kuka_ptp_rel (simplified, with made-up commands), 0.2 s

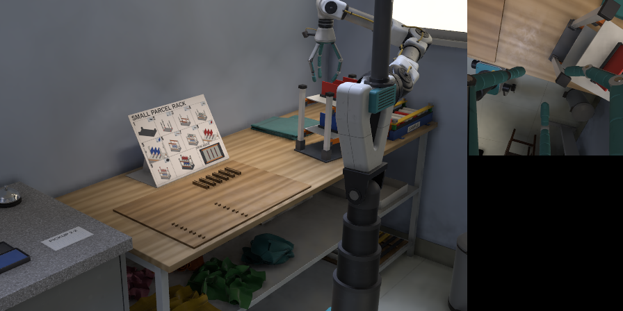R joints 138 77 -108 115 111 -110 144, 434 -441 375, 1 0 -100, -25 -97 0, 72, tips 0 -43 199, 36 21 199, -37 21 200. Torso joints 368. Base. Camera -790 1627 945, 59 -72 -36, -78 -63 0

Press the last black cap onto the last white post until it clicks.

PTP_REL {A1 2.29, A2 -4.35, A3 -1.56, A4 0.13, A5 3.34, A6 1.91, A7 3.79}
GRIP(72.0)
